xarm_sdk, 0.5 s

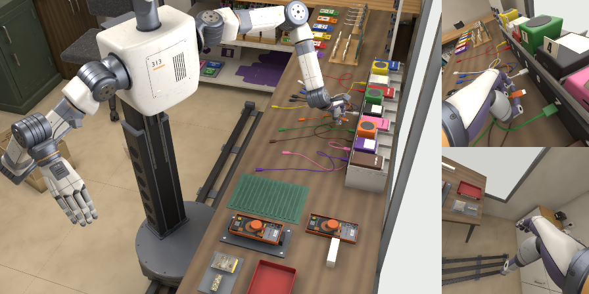R 359 -479 371, 0 0 -100, 100 0 0, 96, tips 15 -12 123, 21 106 124, 4 106 125, -13 107 122, -28 104 102. L 399 617 29, 31 17 -94, 39 -92 -3, 4, tips 18 -33 106, 19 -60 108, 6 -45 63, -10 -43 57, -21 -41 51. Base. Camera 1218 -695 1237, -58 47 -66, 67 74 -6
right.set_servo_cartesian([359.3, -478.9, 371.5, -180.0, 0.0, 90.0])
right.set_gripper_position(850)
right.move_thumb(15.0, -12.0, 123.1)
right.move_index(21.1, 105.6, 124.2)
right.move_middle(4.0, 106.3, 125.3)
right.move_ring(-12.5, 106.7, 121.6)
right.move_little(-28.1, 104.4, 102.2)
left.set_servo_cartesian([399.5, 616.7, 29.0, -177.9, -20.6, 22.3])
left.set_gripper_position(37)
left.move_thumb(18.3, -33.0, 106.0)
left.move_index(18.9, -59.5, 108.0)
left.move_middle(6.4, -45.0, 63.1)
left.move_ring(-10.0, -43.1, 56.7)
left.move_little(-21.5, -41.4, 51.3)
base.move(0.0, 0.0, 0.0)

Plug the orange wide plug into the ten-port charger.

right.set_servo_cartesian([359.6, -479.1, 371.8, -180.0, 0.0, 90.0])
left.set_servo_cartesian([407.2, 620.2, 25.0, -177.9, -20.6, 25.8])
left.set_gripper_position(11)
left.move_thumb(17.3, -34.0, 105.0)
left.move_index(18.8, -55.5, 106.0)
left.move_middle(6.3, -45.2, 63.9)
left.move_ring(-10.1, -43.3, 56.4)
left.move_little(-21.5, -41.4, 52.1)
base.move(0.0, 0.1, 0.0)
